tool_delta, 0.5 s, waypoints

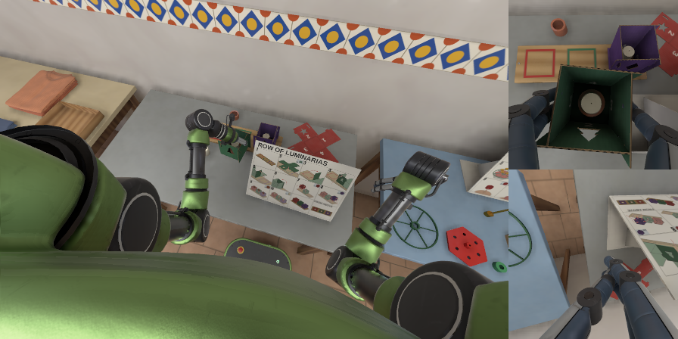R 490 681 254, -13 97 21, -94 -19 27, 0, tips 0 28 140, 12 25 157, -12 20 154. L -88 713 504, 16 89 42, 92 2 -39, 86, tips 0 51 145, 12 -52 146, -12 -52 146. Base. Camera 908, 0 90 44, 100 0 0

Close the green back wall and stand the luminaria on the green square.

R500500500t500506496i500493498m500496501 L473471519504498488485t500485500i500513500m500512500 B500500500
